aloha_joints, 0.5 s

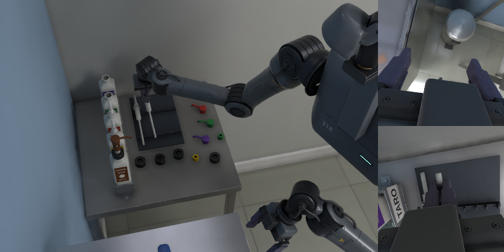R joints 6 24 51 71 29 -79 30, 247 -790 833, -7 -35 -94, -93 37 -6, 7. L joints 12 19 -57 132 -1 -100 45, 350 -3 976, 47 -15 -87, -30 -96 0, 94. Torso joints 478. Base. Camera 864 371 2243, -36 -51 -78, -81 58 0
[0.207, 0.324, -1.000, 2.296, -0.015, -1.743, 0.778, 1.00, 0.100, 0.426, 0.896, 1.247, 0.499, -1.383, 0.526, 0.08, 0.478, 0.000, 0.000, 0.000]

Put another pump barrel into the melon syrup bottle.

[0.208, 0.324, -1.001, 2.296, -0.015, -1.744, 0.779, 1.00, -0.129, 0.283, 0.819, 1.824, 0.472, -1.149, 0.476, 0.00, 0.477, 0.000, 0.000, 0.000]
